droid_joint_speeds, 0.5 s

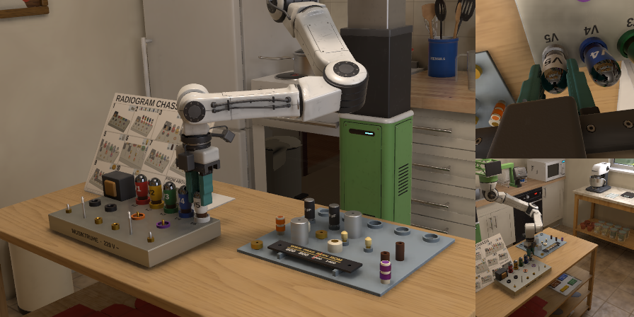R joints -63 62 98 105 -61 -89 -43, 727 21 100, 0 0 -100, -2 -100 0, 30. Torso joints 515. Base. Camera 1754 1078 608, -71 -65 -27, -66 75 -5

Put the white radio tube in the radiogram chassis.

[0.01, 0.01, 0.03, -0.01, -0.01, 0.03, -0.01, 0.78, -0.003, 0.000, 0.000, 0.000]
